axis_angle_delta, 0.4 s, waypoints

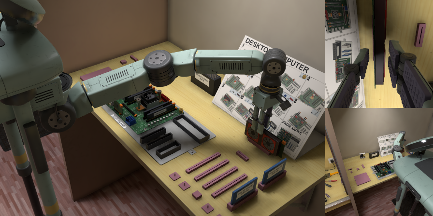R 800 -374 946, 0 0 -100, -100 1 0, 29. Base. Camera -71 -976 1761, 48 65 -60, 80 -59 0

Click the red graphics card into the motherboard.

position: 0.0 0.1 -2.8; gripper: 0.8
base: 0.0 0.0 0.0
